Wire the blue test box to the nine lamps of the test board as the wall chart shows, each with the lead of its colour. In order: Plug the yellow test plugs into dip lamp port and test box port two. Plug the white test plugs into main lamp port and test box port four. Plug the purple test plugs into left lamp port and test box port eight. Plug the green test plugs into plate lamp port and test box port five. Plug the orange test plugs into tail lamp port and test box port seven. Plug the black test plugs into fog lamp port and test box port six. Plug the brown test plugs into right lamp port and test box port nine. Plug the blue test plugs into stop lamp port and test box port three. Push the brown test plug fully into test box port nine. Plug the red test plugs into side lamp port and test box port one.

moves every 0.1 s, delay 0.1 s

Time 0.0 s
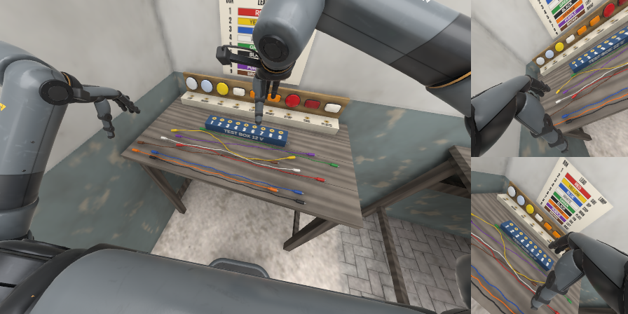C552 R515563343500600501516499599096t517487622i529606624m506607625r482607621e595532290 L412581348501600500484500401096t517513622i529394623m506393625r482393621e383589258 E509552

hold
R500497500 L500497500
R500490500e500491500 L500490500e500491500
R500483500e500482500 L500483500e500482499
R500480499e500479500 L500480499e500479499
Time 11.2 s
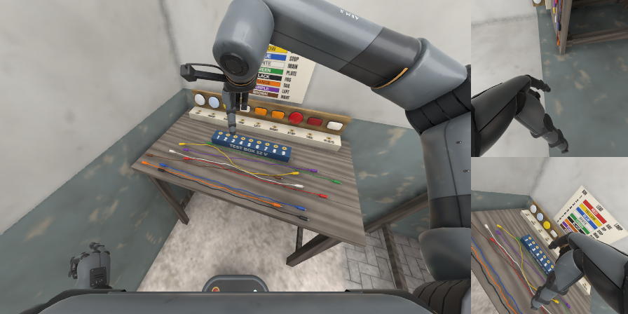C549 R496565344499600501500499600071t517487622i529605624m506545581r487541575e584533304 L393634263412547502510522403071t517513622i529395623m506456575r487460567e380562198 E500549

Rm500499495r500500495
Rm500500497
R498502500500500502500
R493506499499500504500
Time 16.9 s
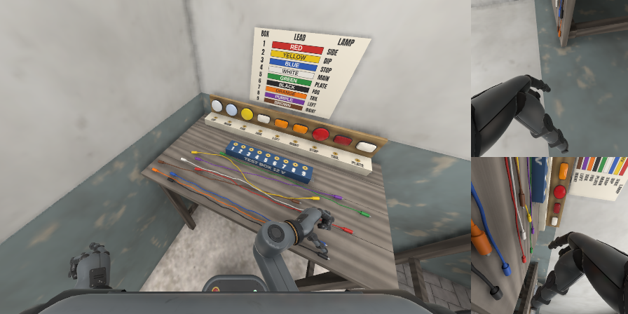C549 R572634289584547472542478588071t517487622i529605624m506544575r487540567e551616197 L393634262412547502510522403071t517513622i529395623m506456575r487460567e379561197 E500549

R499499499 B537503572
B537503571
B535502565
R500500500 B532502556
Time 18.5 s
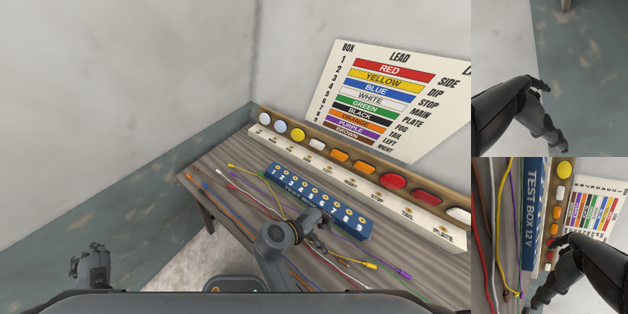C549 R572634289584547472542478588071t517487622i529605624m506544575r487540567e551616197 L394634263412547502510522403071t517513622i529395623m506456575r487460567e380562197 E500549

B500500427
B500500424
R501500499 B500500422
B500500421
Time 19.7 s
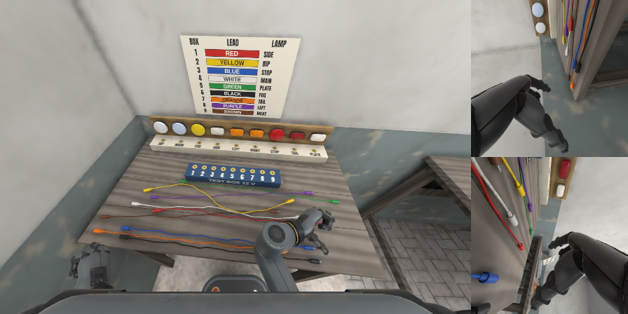C549 R573634289584547472542478588071t517487622i529605624m506544575r487540567e551616197 L394634263412547502510522403071t517513622i529395623m506456575r487460567e380562197 E500549

R500500501 B500501478
L500500499 B500501489
R499499500
L499500499
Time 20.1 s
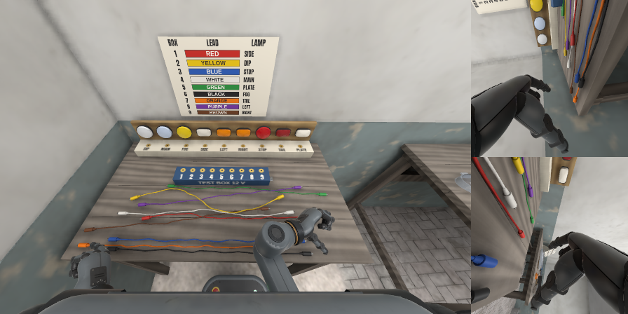C549 R572634289584547472542478588071t517487622i529605623m506544575r487540567e551616197 L394634263412547502510522403071t517513622i529395623m506456575r487460567e380562197 E500549

hold
hold
hold
R501500500
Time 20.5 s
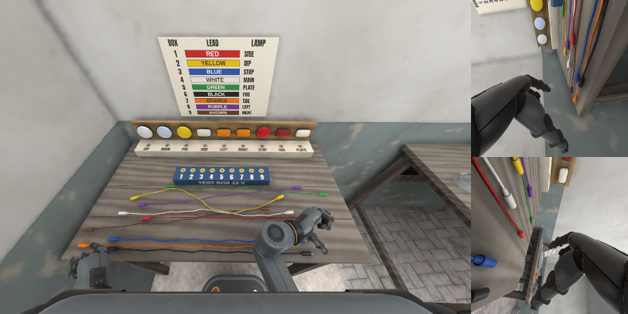C549 R572634289584547472542478588071t517487622i529605624m506544575r487541567e551616197 L393634263412547502510522403071t517513622i529395623m506456575r487460567e380562197 E500549

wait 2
R500500501t500501500i500499501 L500500501i500501501 B500500500
R498500504500498501500t500506502i499489502e505502503 L500500506500500499500t500494502i499511502
R494501508500495502500t500511502i499483500e511503506 L499501514t500489502i498517500
R490502515500492503500t500514502i499486499e520506512 L498502526500501498500t500488502i499514499
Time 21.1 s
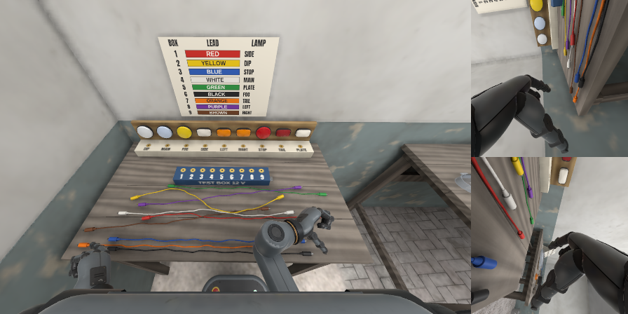C549 R572634290584547473541478588068t517488622i529602625m506544575r487541567e552617198 L393634264412547502510522403069t517512622i529398624m506456575r487460567e380562198 E500549

R486503521500489504500t500511499i499490492e528508519 L498503536500501496500t500489499i499510492
R482504528500485505500t500509494i500490486e527508522 L497504548500501494500t500490494i500510486
R480506533499482506500t500509489i499489487e518506518 L496505557500501494500t500490490i499511486
R478507536499480507500t500511485i499490491 L496506560500502493500t500488485i499510491
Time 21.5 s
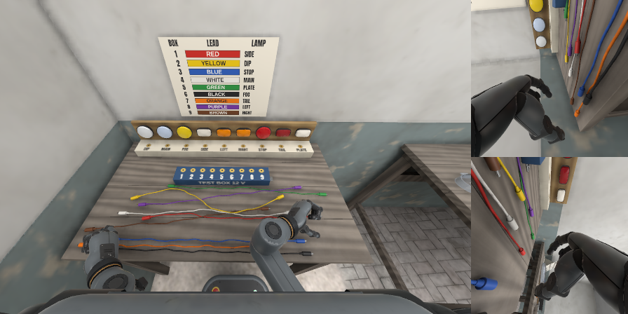C549 R566636299585552487527480594042t517504623i527582618m506544575r487540567e562620205 L392636279415552502510522403043t517496623i527418618m506456575r487460567e379569202 E500549

R477507536500479507500t500511489i499490497 L495507561500502493500t500489488i499510497
R478509535501480507500t500510493 L495509560500502493500t500490493i499511500e501528531
R480511533500481507500t500510498i500495500 L496510558501502493500t500490498i500505500e502525533
R482512531500483507500t500510499i500495500 L496511551501502494500t500491500i500502500e504522530
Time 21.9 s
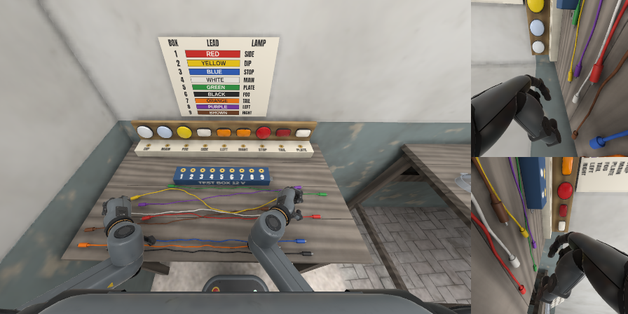C549 R556639316579560512499482598023t517518608i526570609m506544575r487541567e567622212 L390640306420560504511520403023t517482608i526431609m506456575r487460567e380583214 E500549

R484513527500485506500t500503499i499495498m500500499r500500499 L497512543500501495500t501496499i500504498m500500499r500500499e505519526
R488514520500488504500t500497500i500498500m500500499r500499500 L498513533500501496500t500503500i500502500m500500499
R492514514501491503500t500500501m500499500 L498514523501501497500t500499500m500501500
R496512508501495503500t500502500m500500501 L498513513501501498500t499497500m500500501
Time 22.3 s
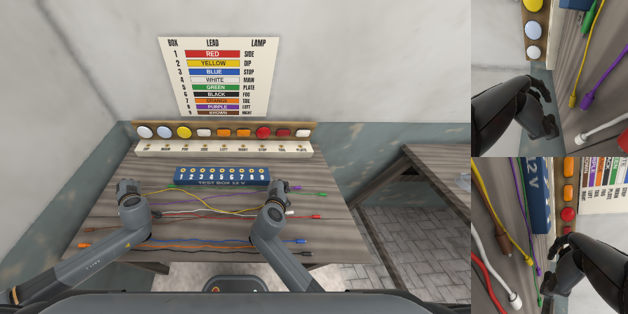C549 R548645328570566528479482596014t517524607i526565608m506544574r487540566e570622218 L389645326425566505511519402014t518476607i526435608m506456575r487460566e382592226 E500549

R498509503t500504500 L500510506t500496500r500500501
R499505500t500506498i499494498m500500499r500501499 L500506501t500495498i499506498m500500499r500500499
R500502500500499500500t501512496i499487494m500500497r500500497 Lt501489495i499512494m500500497r500500497
Rt500501500i500498500m500500499r500501500 Lt500500501i500499500m500500499r500500501
